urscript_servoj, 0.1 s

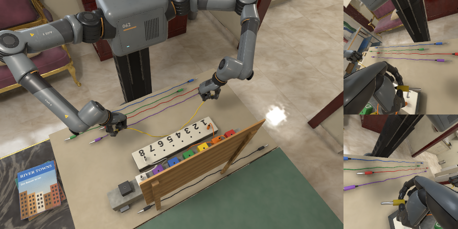R joints 85 97 -109 111 -54 55 61, 435 -274 993, 33 -9 -94, -53 81 -27, 0, tips 15 34 107, 25 56 109, 6 45 63, -14 43 56. L joints 79 75 -86 100 -63 69 83, 485 173 1029, 28 17 -95, 59 75 31, 0, tips 15 -33 107, 25 -54 109, 6 -45 63, -14 -42 56. Torso joints 721. Base. Camera 931 -297 1896, -44 26 -86, 47 88 3
servoj([1.4850, 1.6857, -1.8946, 1.9320, -0.9498, 0.9649, 1.0688]) # right
rq_move(255) # right
set_thumb([0.015, 0.034, 0.107]) # right
set_index([0.025, 0.056, 0.109]) # right
set_middle([0.006, 0.045, 0.063]) # right
set_ring([-0.014, 0.043, 0.056]) # right
servoj([1.3722, 1.3004, -1.4966, 1.7422, -1.1076, 1.2104, 1.4438]) # left
rq_move(254) # left
set_thumb([0.015, -0.033, 0.107]) # left
set_index([0.025, -0.054, 0.109]) # left
set_middle([0.006, -0.045, 0.063]) # left
set_ring([-0.014, -0.042, 0.056]) # left
set_torso([0.721])
set_base([0.000, 0.000, 0.0000])

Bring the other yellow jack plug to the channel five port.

servoj([1.4770, 1.7530, -1.8710, 2.0060, -0.9122, 0.8327, 1.1049]) # right
set_thumb([0.019, 0.048, 0.101]) # right
set_index([0.024, 0.043, 0.101]) # right
set_middle([0.006, 0.046, 0.062]) # right
set_ring([-0.013, 0.043, 0.056]) # right
servoj([1.3696, 1.3283, -1.4533, 1.7694, -1.1052, 1.0987, 1.4842]) # left
rq_move(255) # left
set_thumb([0.019, -0.045, 0.102]) # left
set_index([0.024, -0.041, 0.101]) # left
set_ring([-0.013, -0.042, 0.057]) # left
set_base([0.000, 0.000, 0.0002])
